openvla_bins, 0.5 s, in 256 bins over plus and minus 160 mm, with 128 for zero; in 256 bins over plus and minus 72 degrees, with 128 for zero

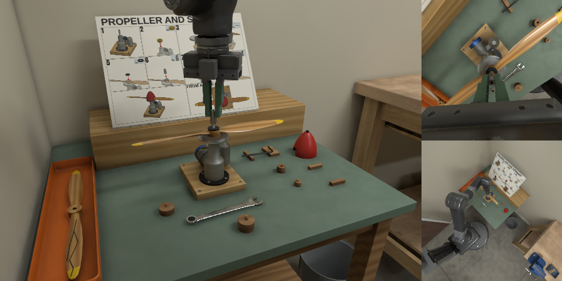R 6 -64 641, 2 91 42, 96 10 -25, 11. Base. Camera 396, -1 -91 -42

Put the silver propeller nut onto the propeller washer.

128 131 129 128 137 132 0 128 128 128
